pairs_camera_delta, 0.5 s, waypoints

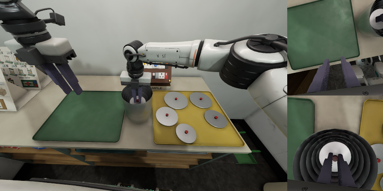R -33 25 522, 0 69 72, 100 7 -7, 14. L -258 -19 349, 0 69 72, 100 7 -6, 32. Base. Head 6 46. Camera 506, 0 -69 -72

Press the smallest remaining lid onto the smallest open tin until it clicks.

R: position x=+2 y=+15 z=+16 rotation rx=+0.0 ry=+0.0 rz=+0.2 grip=-14 | L: position x=+0 y=+0 z=-1 rotation rx=-0.1 ry=+0.1 rz=+0.0 | base forward=+0 left=+0 turn_left=+0.0 | head pan=+0.1 tilt=+0.0
